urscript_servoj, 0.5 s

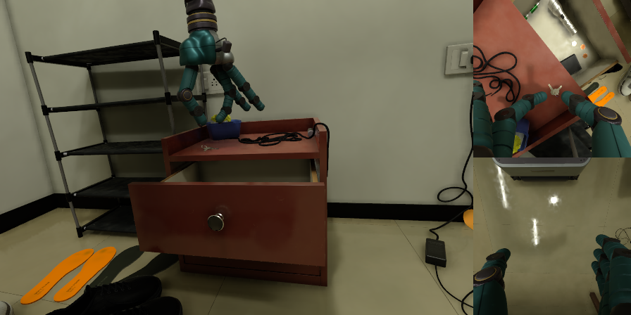R joints -11 75 3 89 -51 30 -31, 650 56 411, 0 0 -100, 0 100 0, 202, tips 0 -119 232, 37 116 235, 0 116 235, -37 116 235. L joints 91 65 9 76 -25 21 -17, 94 868 274, 1 0 -100, -65 -76 -1, 33, tips 0 37 231, 37 -160 210, 0 -24 233, -37 -160 210. Torso joints 109. Camera 358 140 313, -26 94 -22, 97 25 -8
servoj([-0.1888, 1.3086, 0.0558, 1.5580, -0.8831, 0.5211, -0.5389]) # right
rq_move(0) # right
set_thumb([0.000, -0.119, 0.232]) # right
set_index([0.037, 0.116, 0.235]) # right
set_middle([0.000, 0.116, 0.235]) # right
set_ring([-0.037, 0.116, 0.235]) # right
servoj([1.5921, 1.1271, 0.1653, 1.3289, -0.4336, 0.3603, -0.3022]) # left
rq_move(213) # left
set_thumb([0.000, 0.037, 0.231]) # left
set_index([0.037, -0.160, 0.210]) # left
set_middle([0.000, -0.024, 0.233]) # left
set_ring([-0.037, -0.160, 0.210]) # left
set_torso([0.109])

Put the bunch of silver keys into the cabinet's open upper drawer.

servoj([1.6474, 1.2099, 0.2120, 1.2037, -0.4552, 0.3930, -0.4076]) # left
rq_move(207) # left
set_thumb([0.000, 0.035, 0.232]) # left
set_index([0.037, -0.167, 0.205]) # left
set_middle([0.000, -0.031, 0.235]) # left
set_ring([-0.037, -0.167, 0.205]) # left
